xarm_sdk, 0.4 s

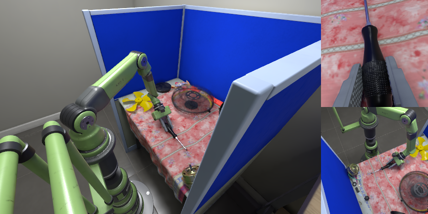R 385 -2 13, 0 -77 -64, -100 0 0, 31. Camera 47 -410 646, 42 63 -65, 83 -56 0
arm.set_servo_cartesian([384.8, -2.4, 13.1, -179.7, -50.3, -90.2])
arm.set_gripper_position(257)

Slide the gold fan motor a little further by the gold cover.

arm.set_servo_cartesian([385.0, -2.5, 13.0, -179.6, -50.0, -90.2])
arm.set_gripper_position(427)
